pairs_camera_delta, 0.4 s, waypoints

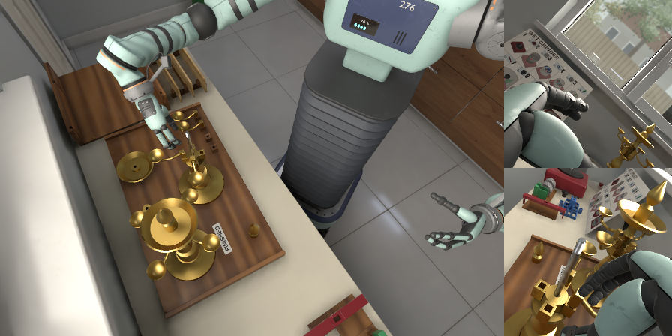R -187 -81 722, 32 40 86, 20 86 -48, 33, tips 12 17 104, 18 62 105, 3 63 105. L 382 100 618, -92 -38 9, 37 -76 54, 81, tips 13 10 103, 18 -89 104, 3 -89 105. Camera 829, 2 -49 -87

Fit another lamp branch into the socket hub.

R: position x=-5 y=-75 z=+112 rotation rx=+1.2 ry=-2.3 rz=-9.1 thumb thumb_x=+0 thumb_y=+0 thumb_z=+0 index index_x=+0 index_y=+0 index_z=+0 middle middle_x=+0 middle_y=+0 middle_z=+0 | L: position x=+0 y=-1 z=+0 rotation rx=+0.1 ry=+0.1 rz=-0.1
